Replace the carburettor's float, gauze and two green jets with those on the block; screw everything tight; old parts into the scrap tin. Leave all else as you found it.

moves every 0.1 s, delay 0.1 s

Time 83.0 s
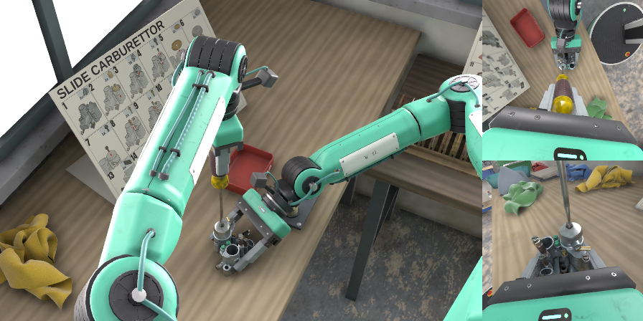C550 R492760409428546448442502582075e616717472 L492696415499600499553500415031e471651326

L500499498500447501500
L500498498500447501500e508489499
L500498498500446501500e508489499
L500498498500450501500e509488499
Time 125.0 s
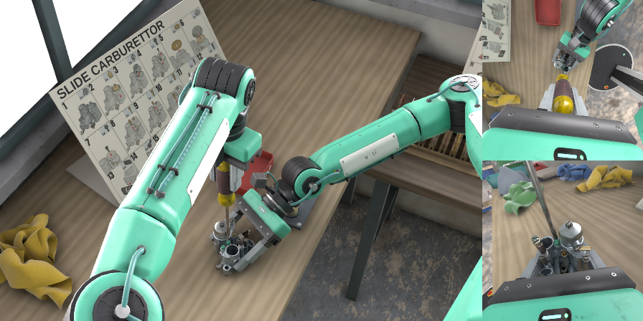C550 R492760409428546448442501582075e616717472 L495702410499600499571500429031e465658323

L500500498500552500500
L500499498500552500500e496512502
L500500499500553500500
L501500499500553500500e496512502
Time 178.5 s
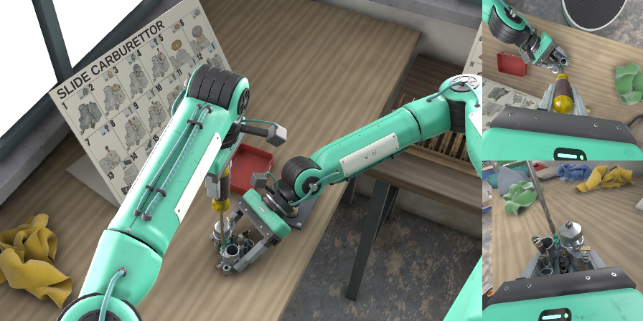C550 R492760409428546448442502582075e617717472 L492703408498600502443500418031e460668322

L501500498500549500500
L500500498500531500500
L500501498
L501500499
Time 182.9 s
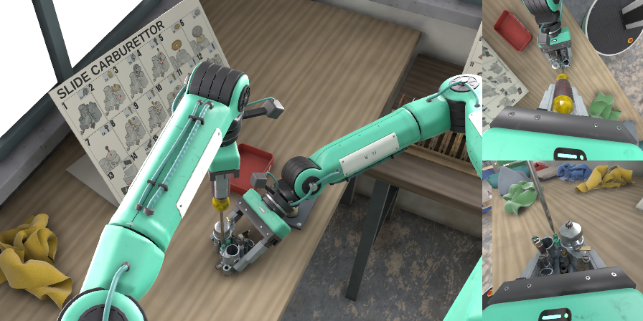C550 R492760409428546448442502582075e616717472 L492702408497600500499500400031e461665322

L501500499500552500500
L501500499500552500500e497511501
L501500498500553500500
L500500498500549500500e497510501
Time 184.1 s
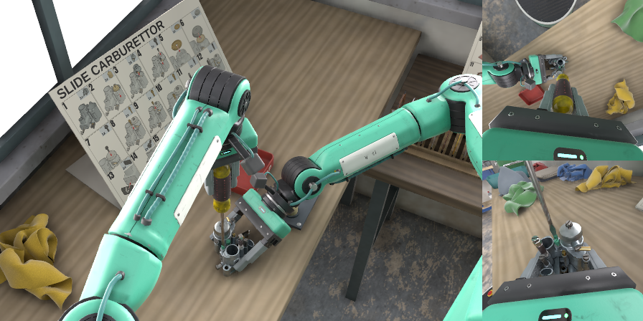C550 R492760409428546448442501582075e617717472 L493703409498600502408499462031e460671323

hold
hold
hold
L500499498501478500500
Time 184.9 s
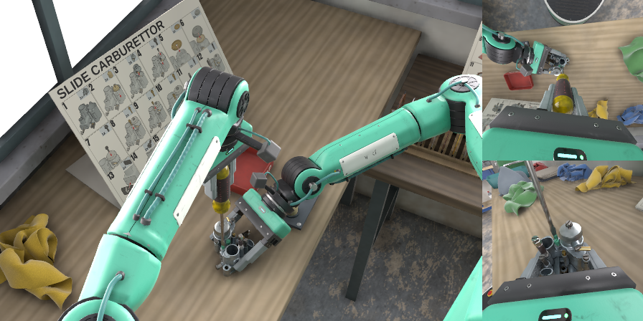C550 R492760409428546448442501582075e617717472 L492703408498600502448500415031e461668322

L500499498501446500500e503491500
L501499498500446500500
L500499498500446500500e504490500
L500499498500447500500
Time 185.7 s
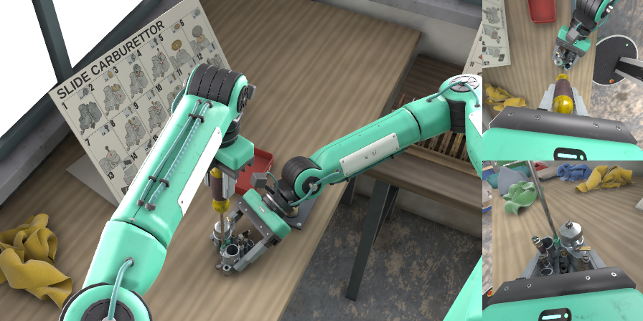C550 R492760409428546448442502582075e617717472 L492703408499600498587500451031e464659321

L500499498500446500500e505489499
L500499499500447500500
L500498499500451500500
L501496498500473501500
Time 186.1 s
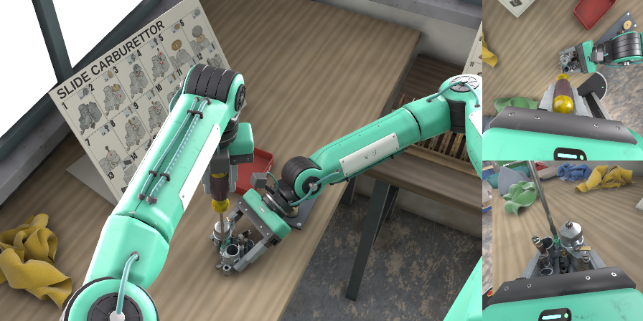C550 R492760409428546448442501582075e616717472 L492703408501600497596500529031e465654320

L500493498500499501500e502496500
L500493498500525500500e500502502
L500496499500543500500e497510503
L500499499500551500500e496513505
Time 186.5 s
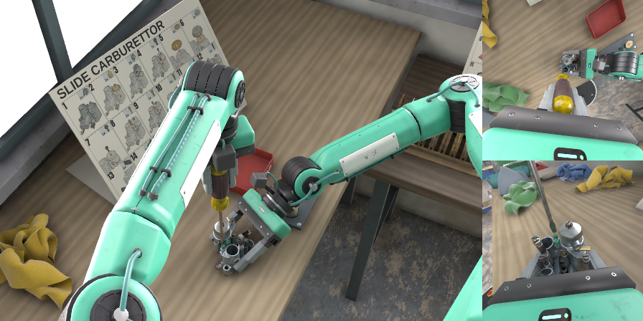C550 R492760409428546448442501582075e616717472 L492702408501600497598500519031e465655320

L500499498500552500500
L500499498500552500500e496512503
L499499498500552500500
L500499499500552500500
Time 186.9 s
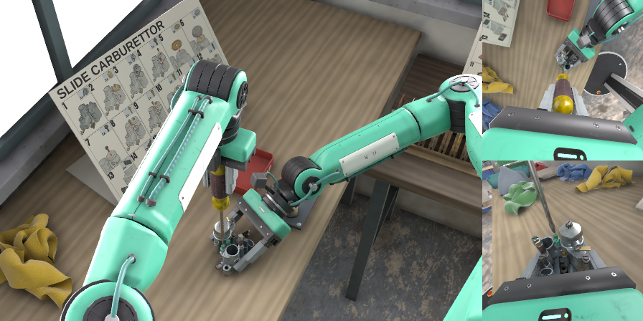C550 R492760409428546448442502582075e617717472 L492702408499600498583500444031e463660321

L500499499500552500500e497511503
L500500499500553500500
L500499498500553500500e496510500
L500500498500553500500
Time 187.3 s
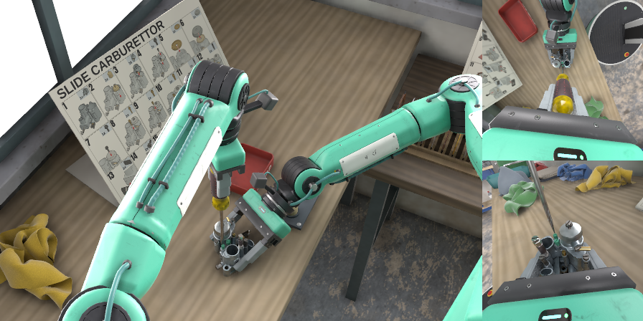C550 R492760409428546448442501582075e617717472 L492702408497600499518500402031e462665322

L501500499501552500500
L501501499500552500500e497511501
L500500498500552500500
L500499499500553500500
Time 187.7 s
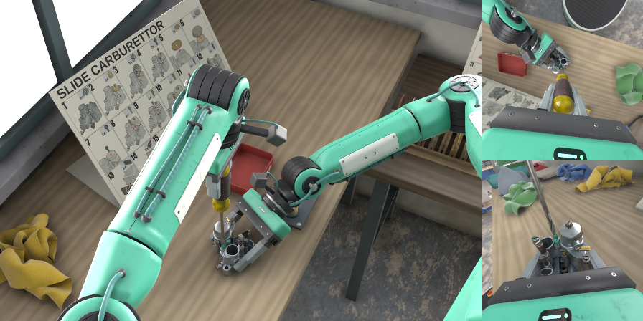C550 R492760409428546448442501582075e617717472 L492702408498600502443500418031e460669322

L500500499500549500500e498509502
L501500499500530500500
L501500498500511500500
L502500499
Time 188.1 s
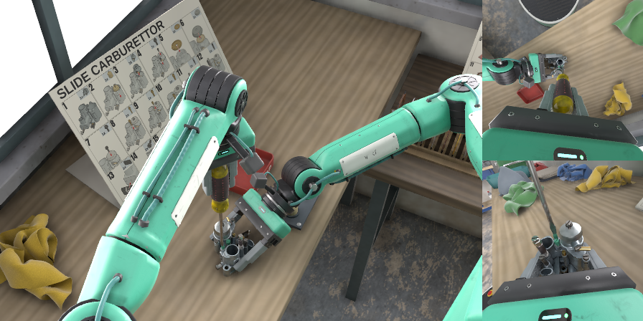C550 R492760409428546448442501582075e617717472 L492703408499600503408500461031e460671323

L502500500
L502499501
L502500500
L501501499
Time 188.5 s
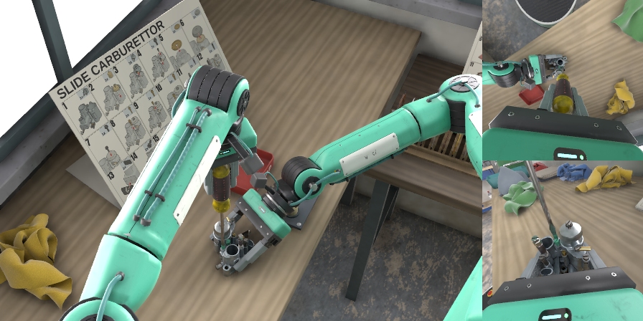C550 R492760409428546448442501582075e617717472 L493703409498600502408499462031e460671324

L500501497
L499500497
hold
hold
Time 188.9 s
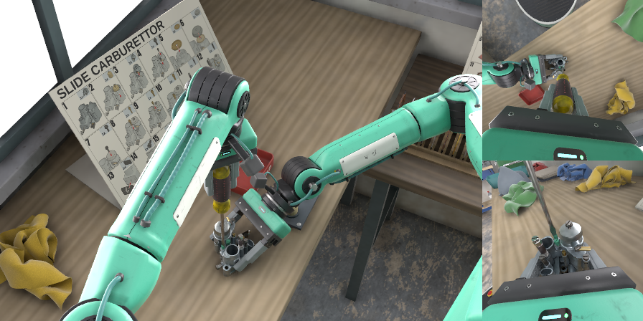C550 R492760409428546448442501582075e617717472 L492703408499600503408500461031e460672323

hold
L500500498500478500500
L500499498501455500500e502493500
L500499498501446500500
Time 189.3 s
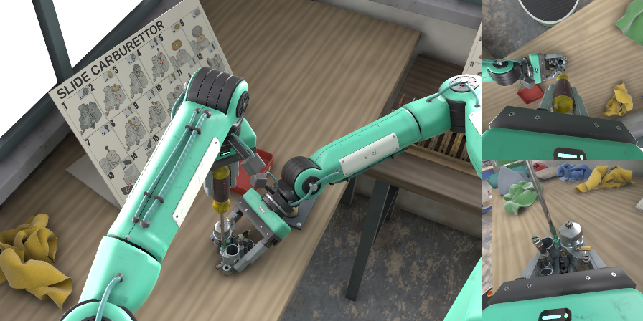C550 R492760409428546448442501582075e617717472 L492703408498600503419500442031e460670323

L500499498500446500500e503491500
L500499498500447500500
L500499498500447500500e503491499
L500499498500447500500
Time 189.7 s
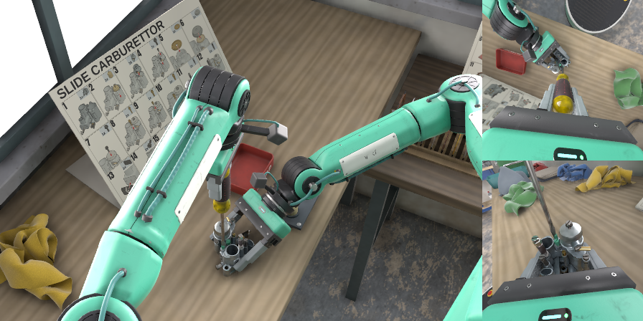C550 R492760409428546448442501582075e616717472 L492703408497600501486500401031e461666322

L500499498500446500500e504490500
L500499498500446500500
L500499498500446501500
L501499499500447501500e505490500
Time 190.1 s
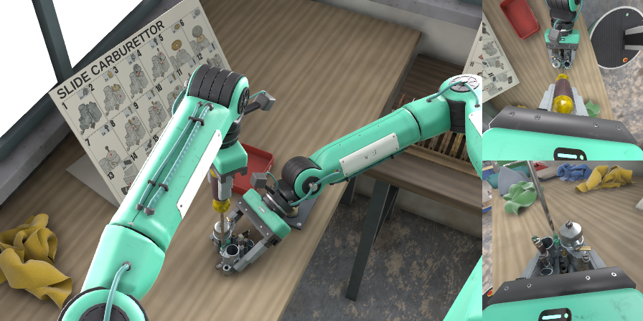C550 R492760409428546448442501582075e616717472 L492703408498600499562500421031e462662322

L500499498500447501500
L500499498500446500500e504489498
L500499498500446500500
L501499498500446501500e505489498
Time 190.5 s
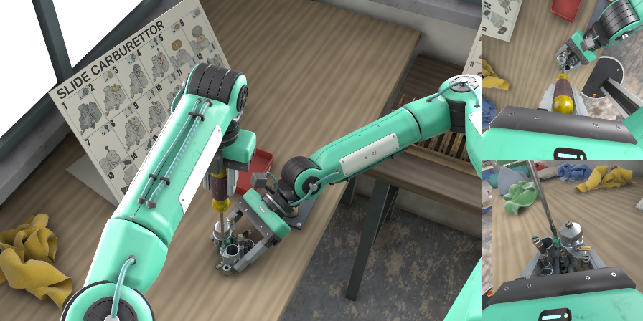C550 R492760409428546448442501582075e617717472 L492703408500600497600500490031e464657321

L501499498500451501500
L500496498500473500500
L499493499500499500500
L499493499500525500500e500503503
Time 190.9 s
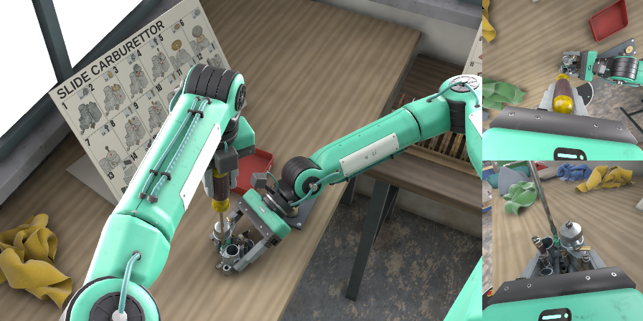C550 R492760409428546448442502582075e617717472 L492703408501600498591500542031e465654320

L500497498500544500500e498508504
L500499498500551500500
L500499498500552500500e496513505
L500498498500552500500
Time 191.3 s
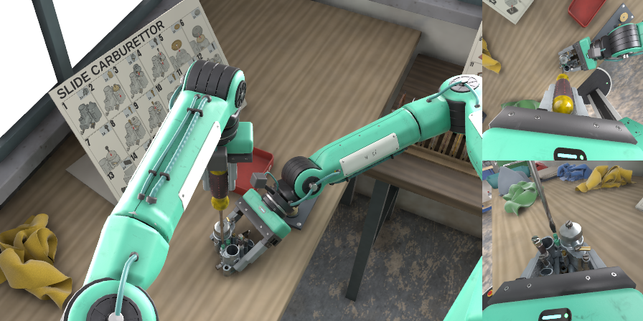C550 R492760409428546448442501582075e617717472 L492702408500600497598500480031e464658321

L500499499500552500500e496512503
L500499499500552500500
L500499499500553500500e497510502
L500499498500553500500
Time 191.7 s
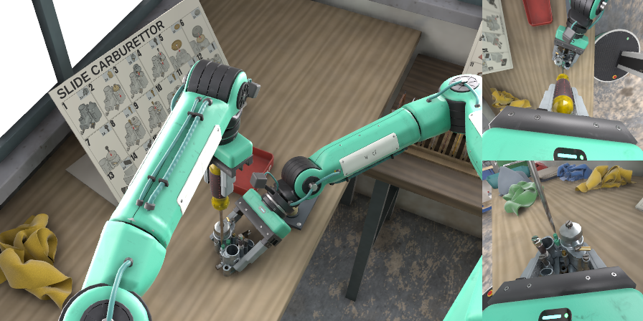C550 R492760409428546448442501582075e617717472 L492702408498600499555500416031e462663322

L501500498500552500500
L500500499501552500500e496511501
L500500499500552500500
L500500498500553500500e497510501
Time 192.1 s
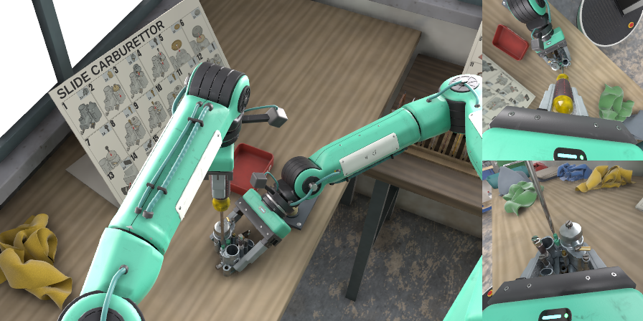C550 R492760409428546448442501582075e617717472 L492702408497600501479500402031e461667322

L501501499500553500500
L501499499501552500500e498507501
L501500499500549500500e500496497
L501500498500531500500
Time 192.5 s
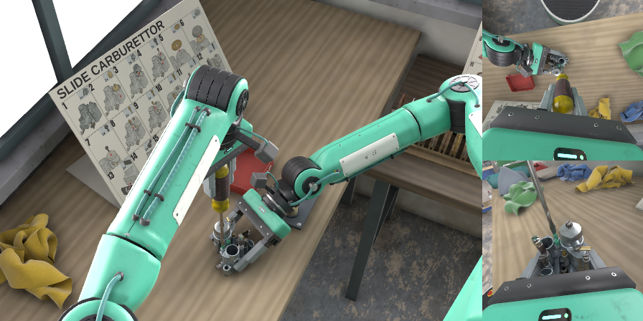C550 R492760409428546448442501582075e617717472 L492703408498600503416500445031e460669322

hold
L501500499
L502499500
L502499501
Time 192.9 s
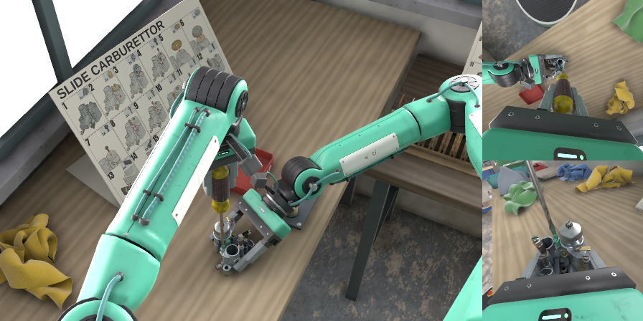C550 R492760409428546448442502582075e617717472 L492703408499600503408500461031e460669322

L502500501
L501501499
L500501497
L499500497
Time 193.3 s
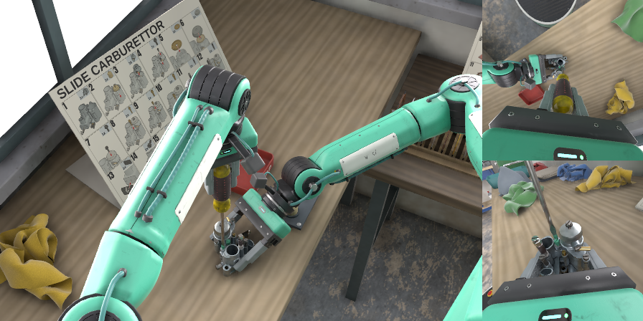C550 R492760409428546448442501582075e616717472 L493703409498600502408499461031e460669322

hold
hold
hold
L500500498501479500500e501495499
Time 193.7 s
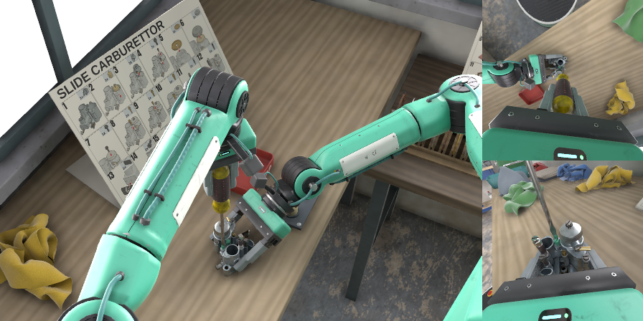C550 R492760409428546448442501582075e617717472 L492703408499600503408500461031e460669322

L499499498501457500500
L500499498500449500500e504490501
L500499499500449500500
L500499498500448500500e504490500
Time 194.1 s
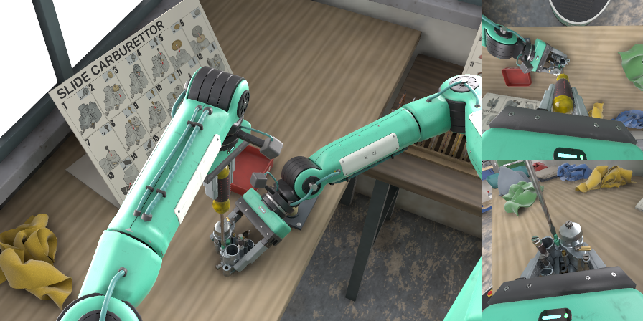C550 R492760409428546448442501582075e616717472 L492703408498600501454500411031e461665321

L500499498501448500500
L500499498501448500500e504490500
L500499498500448500500
L500499498500448500500e505490501
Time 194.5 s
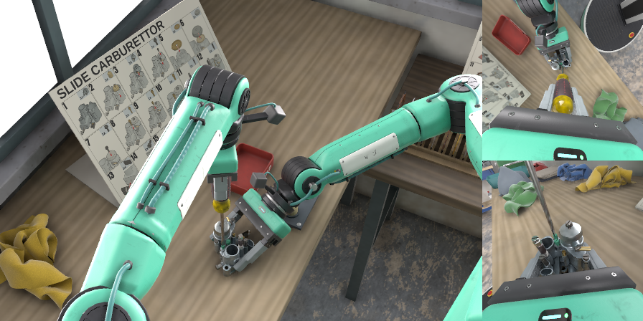C550 R492760409428546448442501582075e616717472 L492703408498600499530500405031e463660321

L500499498500449500500
L501499498500449501500e506489500
L501499498500448501500
L500499498500448500500e506488499
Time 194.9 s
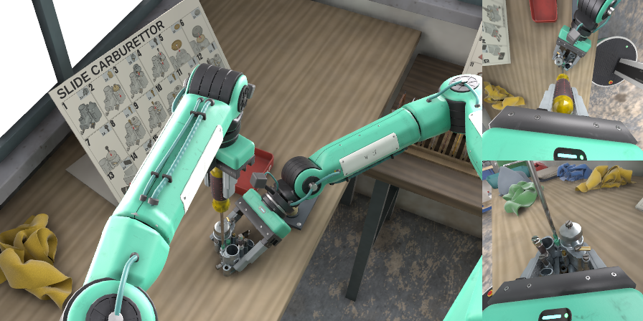C550 R492760409428546448442501582075e616717472 L492703408499600498588500453031e465655320

L500499498500448500500
L500499498500448500500e506488499
L500499499500448501500
L500499499500449501500e507488499
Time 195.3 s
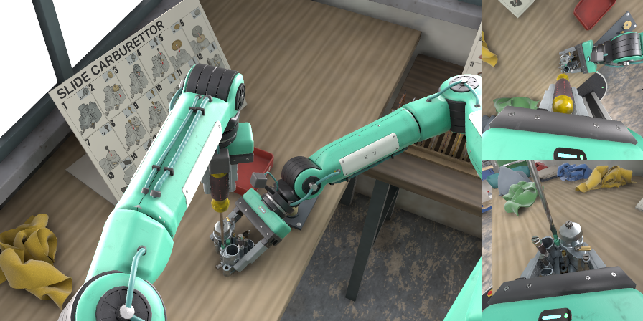C550 R492760409428546448442501582075e616717472 L492703408501600497596500529031e468649319

L500499499500449501500
L500499498500448500500e508487498
L501499498501452500500
L501499498500470501500
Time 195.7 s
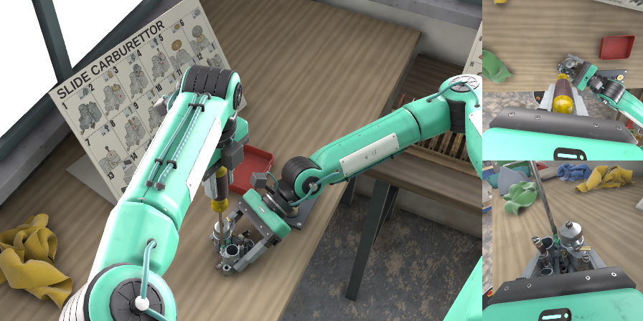C550 R492760409428546448442502582075e616717472 L492703408503600499550500587031e471643317

L500499499500489500500
L500499499
hold
hold
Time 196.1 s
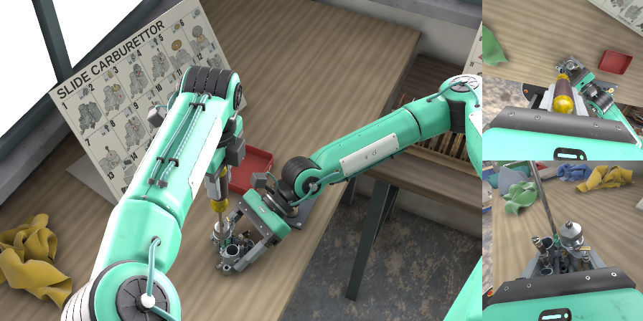C550 R492760409428546448442502582075e617717472 L492703408503600499541500591031e471643317

L500496498
L500492498
L500489499
L499489499500503500500
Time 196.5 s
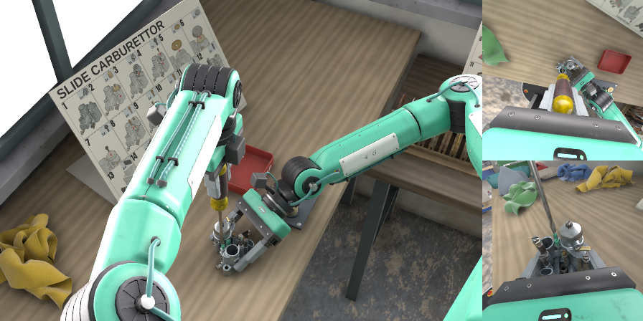C550 R492760409428546448442501582075e617717472 L492701408503600499541500591031e472642317

L494493501500520500500e499505505
L489498503500539500500e495513508
L492500503500548500500e493517509
L497500500500549500500e493516507
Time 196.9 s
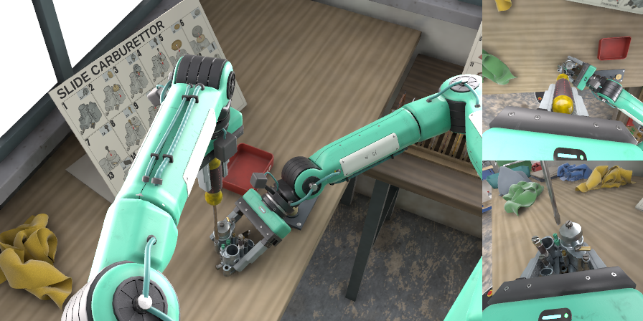C550 R492760409428546448442502582075e617717472 L489700410502600498579500562031e470646319

L500500498500549500500
L500501498500549500500e494514505
L500501499500550500500
L500500499500549500500e495512504
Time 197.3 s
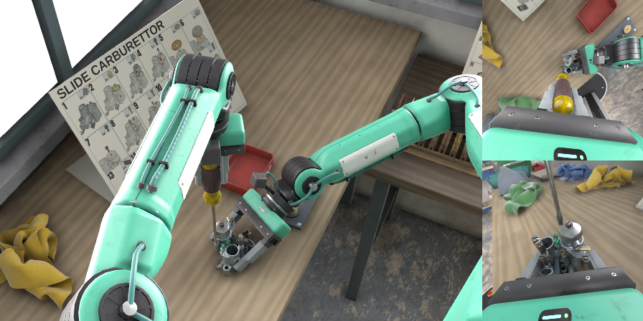C550 R492760409428546448442501582075e617717472 L489700410500600497600500492031e467652321

L500500498500549500500
L500500498500549500500e496511503
L500500499500549500500
L500500499500549500500
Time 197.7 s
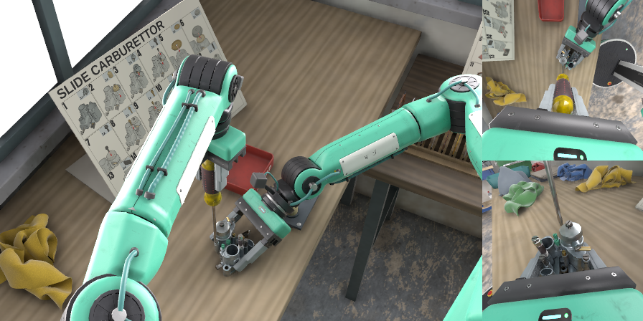C550 R492760409428546448442502582075e617717472 L489701410498600498569500427031e465657321

L500500499500550500500e495512501
L501500498500549500500
L501499498501549500500e496509501
L500500499501549500500
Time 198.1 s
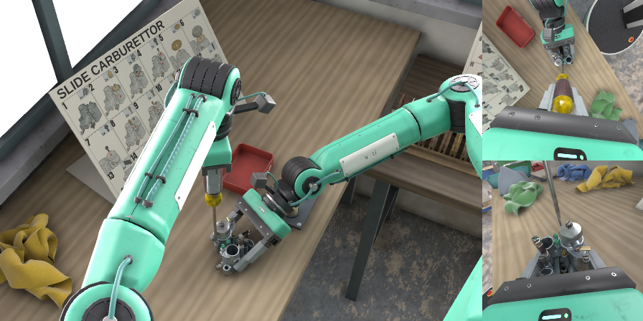C550 R492760409428546448442501582075e617717472 L489701410497600500501500400031e463661322

L500500499500549500500
L501500499500549500500e497510502
L501500499500549500500
L500498499500549500500
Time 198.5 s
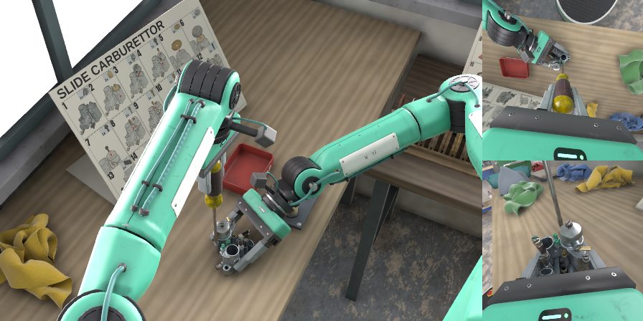C550 R492760409428546448442501582075e617717472 L489701410498600503433500425031e461665322

L500499499500550500500e497510501
L501499499500546500500
L501499498500529500500
hold
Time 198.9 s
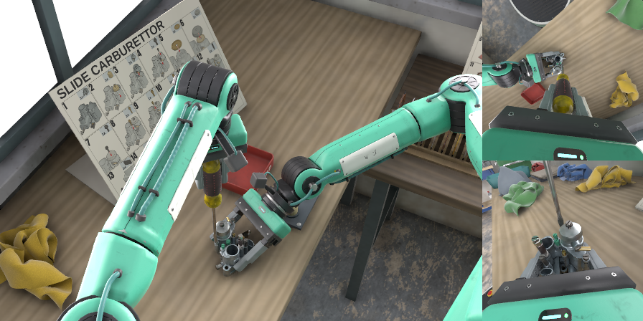C550 R492760409428546448442501582075e617717472 L489701410499600503403500478031e460669322

hold
L500498498500500500500
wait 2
L501500499
hold
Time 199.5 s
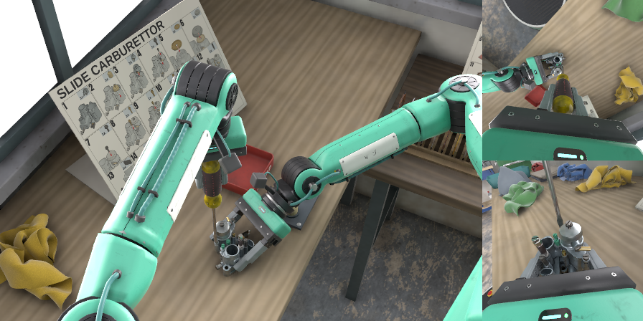C550 R492760409428546448442501582075e617717472 L489701410499600503402500479031e460669322

L501501499
hold
L501500499
L502500499
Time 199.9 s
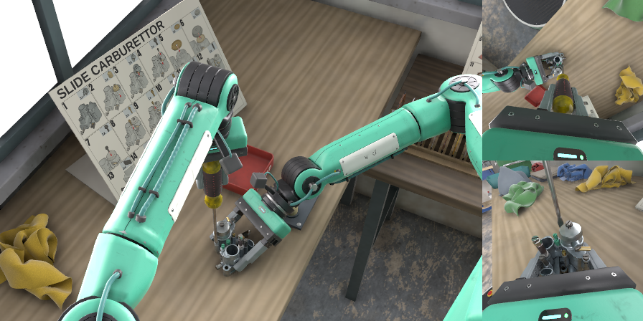C550 R492760409428546448442502582075e617717472 L489702410499600503402500479031e460669323

L503500500
hold
L501501499
L499501498
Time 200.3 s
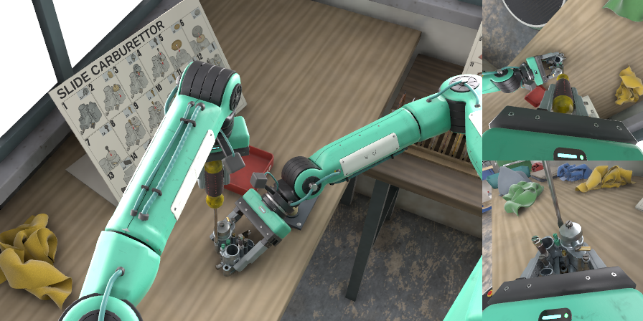C550 R492760409428546448442501582075e617717472 L490702411499600503402499479031e461669323

hold
hold
hold
L500499498501478500500e501495499
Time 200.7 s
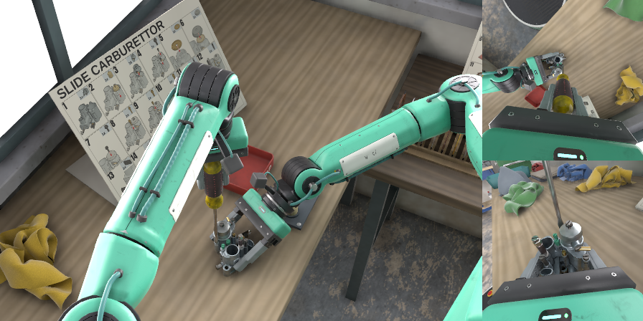C550 R492760409428546448442502582075e617717472 L489703410499600503402500479031e460670323

L500499498501455500500
L500499498501446500500e503491499
L500499498501445500500
L500499498500446500500e504490500
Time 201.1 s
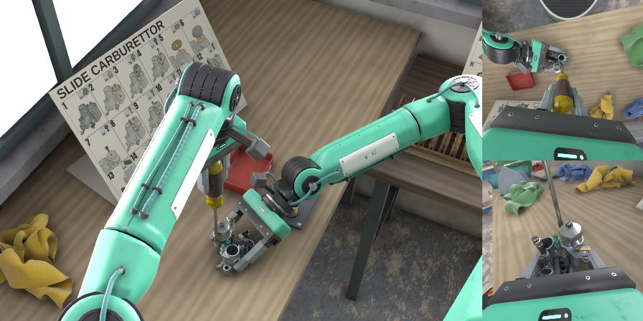C550 R492760409428546448442501582075e617717472 L489702410498600502441500419031e461666322

L499499498500446500500
L500499498500446501500
L500499498500446501500e505491502
L500499498500446501500e506488501
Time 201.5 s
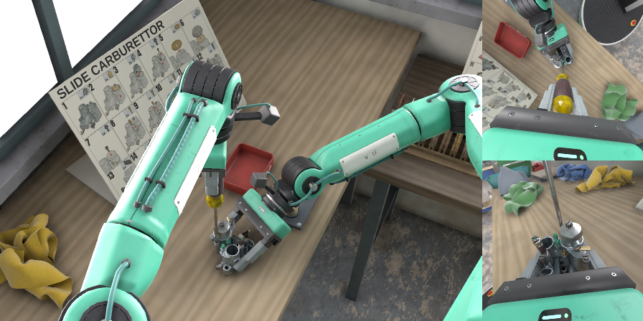C550 R492760409428546448442502582075e616717472 L489702410497600500518501402031e463661322

L500499498500446501500
L500499498500446501500e506490501
L500499498500446501500
L500499498500446500500e506489500
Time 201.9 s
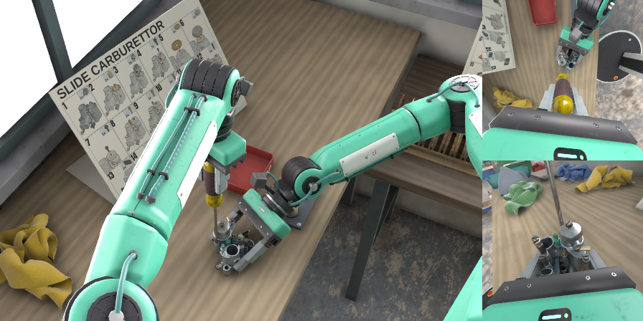C550 R492760409428546448442502582075e616717472 L489702410498600498584500446031e465657322

L500499498500446500500
L500499498500446501500e506489500
L501498498499451501500
L500495498499473500500
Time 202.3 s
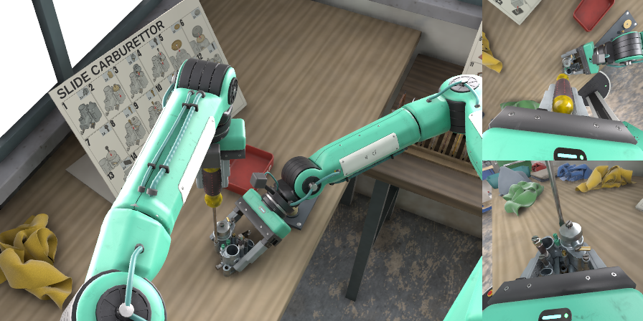C550 R492760409428546448442501582075e616717472 L489702410501600497598500521031e467652321

L500493498500499500500
L499494498500525501500e500502502
L500497498500543500500e498507503
L500498499500551500500
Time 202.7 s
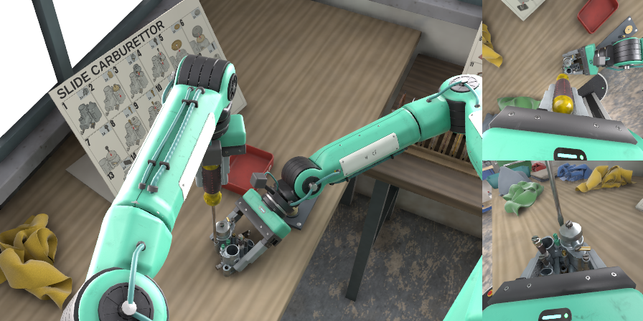C550 R492760409428546448442501582075e616717472 L489701410500600497600500493031e467652321

L499499499500552500500e494514503
L500499499500552500500
L501499498500553500500e495511502
L500499498500553500500
